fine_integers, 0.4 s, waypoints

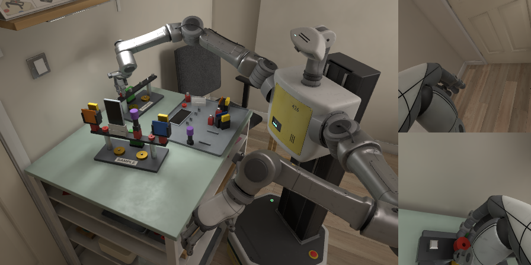R 666 -628 138, 0 0 -100, 19 -98 0, 17, tips 16 34 133, 26 66 135, 5 68 135, -12 47 60. L 604 339 233, 0 0 -100, -100 0 0, 104, tips 9 10 133, 25 -112 135, 6 -113 135, -11 -113 131. Base. Camera 784 713 872, -30 -74 -61, -93 38 0
66624,-62838,13760,-31262,-2937,-37,1736,1582,3352,13341,2554,6639,13490,499,6776,13463,-1152,4712,5984,60397,33856,23288,22218,-22207,-50,10370,877,993,13309,2488,-11241,13486,650,-11262,13530,-1132,-11320,13130,0,0,0

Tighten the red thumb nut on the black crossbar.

66509,-62832,13836,-31266,-2867,-25,1935,1577,3275,13298,2646,6642,13490,534,6845,13478,-1105,4649,5996,60375,33882,23287,22218,-22211,-46,10370,877,993,13308,2488,-11241,13486,650,-11262,13530,-1132,-11320,13130,-25,-3,1
